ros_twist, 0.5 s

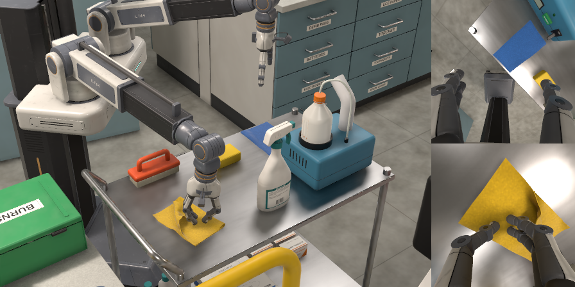R 525 -545 869, -12 -2 -99, -98 -16 12, 11, tips 0 -14 145, 12 14 147, -12 14 147. L 637 -32 1079, 0 0 -100, 0 -100 0, 126, tips 0 75 145, 12 -74 147, -12 -74 147. Camera 818 -1812 2020, -16 81 -57, 98 18 -1

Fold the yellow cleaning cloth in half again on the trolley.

right_twist: {linear: {x: -0.032, y: -0.004, z: 0.000}, angular: {x: 0.02, y: -0.11, z: -0.01}}
right_gripper: {position: 0.082}
right_thumb: {thumb_x: 0.000, thumb_y: -0.094, thumb_z: -0.009}
right_index: {index_x: 0.000, index_y: 0.066, index_z: 0.000}
right_middle: {middle_x: 0.000, middle_y: 0.066, middle_z: -0.001}
left_twist: {linear: {x: 0.000, y: 0.000, z: 0.000}, angular: {x: 0.00, y: 0.00, z: 0.00}}
left_gripper: {position: 0.126}
left_thumb: {thumb_x: 0.000, thumb_y: 0.000, thumb_z: 0.000}
left_index: {index_x: 0.000, index_y: 0.000, index_z: 0.000}
left_middle: {middle_x: 0.000, middle_y: 0.000, middle_z: 0.000}
